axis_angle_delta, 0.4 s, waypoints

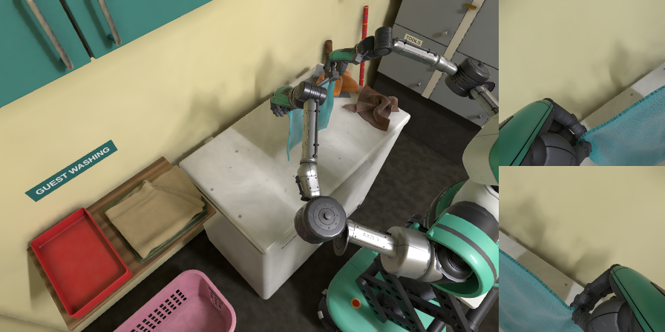R 626 -101 1145, 7 13 -99, 99 8 8, 0, tips 17 47 122, 24 55 127, 8 53 126, -12 47 122, -28 49 110. L 627 109 1143, 7 -15 -99, -99 8 -8, 0, tips 18 -49 121, 21 -59 126, 4 -49 123, -12 -48 122, -28 -50 109. Base. Camera 143 675 1906, 44 -35 -83, -67 -74 -4

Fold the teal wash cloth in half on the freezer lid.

right position: 0.0 -0.1 0.0; rotation: 0.92 -0.23 0.32 0.1; thumb: 0.4 3.2 -2.1; index: -0.5 -2.7 -1.4; middle: -0.2 -1.4 -0.8; ring: 0.0 0.0 0.0
left position: 0.0 0.0 0.0; thumb: 0.3 -3.0 -1.9; index: -0.2 2.8 -1.3; middle: 0.1 0.7 -0.4; ring: 0.0 0.0 0.0
base: 0.0 0.0 0.0
